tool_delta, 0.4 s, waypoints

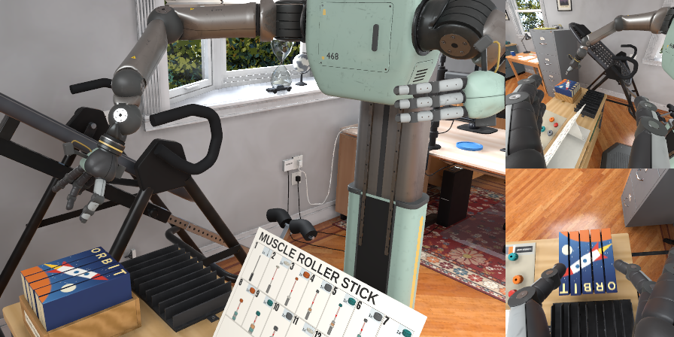R -397 452 1027, -44 82 -36, -63 0 78, 69, tips 0 -44 145, 23 103 129, 0 42 146, -23 103 129. L 286 167 866, -87 16 47, 48 5 88, 126, tips 0 76 145, 23 -74 147, 0 -74 147, -23 -74 147. Base. Camera 1485, 0 33 95, 100 0 0

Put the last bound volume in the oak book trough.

R500500500500500500501t500500500i500499500m500500500r500500500 L500500500500500500500 B500500500
